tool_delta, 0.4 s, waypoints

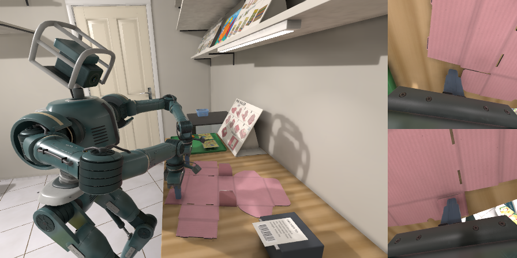R -83 480 654, 1 100 4, -12 4 -99, 0. L -56 488 918, 0 100 1, -11 1 -99, 0. Base. Camera 500, -1 30 95, 100 5 0

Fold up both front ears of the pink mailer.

R499500504500499500501 L501522498500500500501 B500500500
